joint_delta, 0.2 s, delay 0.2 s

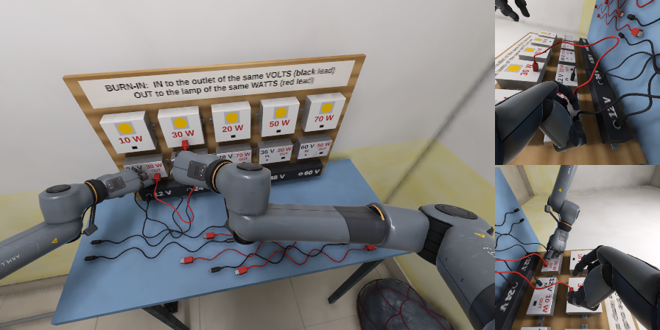R joints 51 35 -72 122 1 -47 13, 495 149 332, 76 19 -62, -2 96 28, 17, tips 16 23 123, 26 69 125, 6 44 74, -13 40 67. L joints -3 75 -29 98 -16 11 29, 571 367 175, 69 14 -71, -39 90 -20, 10, tips 17 -28 107, 26 -65 109, 6 -44 75, -13 -40 66. Torso joints 819. Base. Camera 131 3 725, 70 2 -72, 3 -100 0

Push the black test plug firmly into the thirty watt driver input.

R500500500500500500500501t500500500i500501500m500500500r500500500 L499501501502499497500493t500495500i499505500m500500501r500500501 B500500500
